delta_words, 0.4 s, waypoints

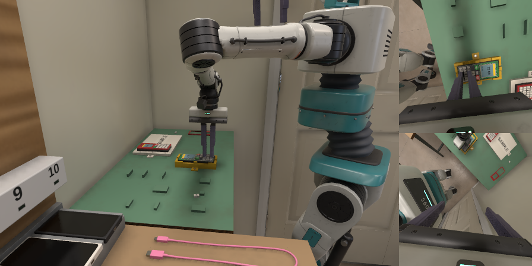R 263 -116 1027, 10 99 6, -47 -1 89, 128. L 31 343 841, 0 100 -1, -99 0 14, 14. Base. Camera 388, 0 30 95, 100 0 0

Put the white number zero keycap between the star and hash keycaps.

L left 13 up 10 near 61 cw 22 open 4 B500500500
